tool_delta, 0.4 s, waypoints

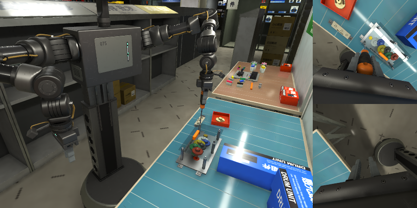R -307 480 523, 0 100 0, -70 0 72, 24. L 260 430 911, 1 100 0, -4 0 -100, 33. Base. Camera 661, 1 45 89, 100 -2 0

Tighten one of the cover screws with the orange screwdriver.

R500500500 L501500497500500498469 B500500500
